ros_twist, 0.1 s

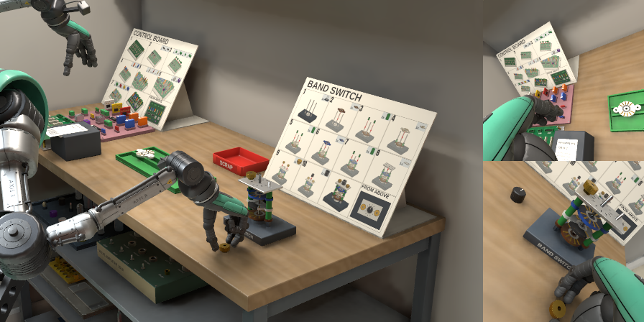R 209 -614 862, 0 0 -100, 87 -49 0, 27, tips 15 26 124, 24 67 125, 6 68 125, -10 41 61, -22 39 56. L 506 -67 1127, 0 0 -100, -100 0 0, 96, tips 15 12 123, 21 -106 124, 4 -106 125, -13 -107 122, -28 -104 102. Base. Camera -989 -1151 1525, 87 36 -34, 39 -92 1

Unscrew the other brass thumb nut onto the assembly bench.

right_twist: {linear: {x: 0.003, y: -0.009, z: 0.165}, angular: {x: 0.00, y: 0.00, z: -0.09}}
right_gripper: {position: 0.028}
right_thumb: {thumb_x: 0.000, thumb_y: 0.000, thumb_z: 0.000}
right_index: {index_x: 0.000, index_y: 0.000, index_z: 0.000}
right_middle: {middle_x: 0.000, middle_y: 0.000, middle_z: 0.000}
right_ring: {ring_x: 0.000, ring_y: 0.001, ring_z: 0.013}
right_little: {little_x: 0.010, little_y: -0.001, little_z: 0.019}
left_twist: {linear: {x: 0.000, y: 0.000, z: 0.000}, angular: {x: 0.00, y: 0.00, z: 0.00}}
left_gripper: {position: 0.096}
left_thumb: {thumb_x: 0.000, thumb_y: 0.000, thumb_z: 0.000}
left_index: {index_x: 0.000, index_y: 0.000, index_z: 0.000}
left_middle: {middle_x: 0.000, middle_y: 0.000, middle_z: 0.000}
left_ring: {ring_x: 0.000, ring_y: 0.000, ring_z: 0.000}
left_little: {little_x: 0.000, little_y: 0.000, little_z: 0.000}
cmd_vel: {linear: {x: 0.000, y: 0.000}, angular: {z: 0.00}}
